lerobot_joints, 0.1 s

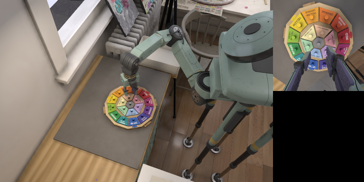R joints 58 110 -69 114 -63 99 117, 623 32 171, 0 0 -100, -82 -58 0, 38. Torso joints 590. Base. Camera 492 725 1172, 8 -57 -82, -99 -16 2
{"j1.pos": 58.0, "j2.pos": 109.8, "j3.pos": -69.3, "j4.pos": 114.3, "j5.pos": -63.0, "j6.pos": 99.2, "j7.pos": 117.0, "grip.pos": 31, "t1.pos": 590.0, "forward.pos": 0.0, "left.pos": 0.0, "turn_left.pos": 0.0}

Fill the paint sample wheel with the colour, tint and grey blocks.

{"j1.pos": 57.8, "j2.pos": 109.9, "j3.pos": -68.8, "j4.pos": 113.7, "j5.pos": -62.7, "j6.pos": 99.9, "j7.pos": 117.0, "grip.pos": 31, "t1.pos": 590.4, "forward.pos": -0.2, "left.pos": 0.0, "turn_left.pos": 0.0}
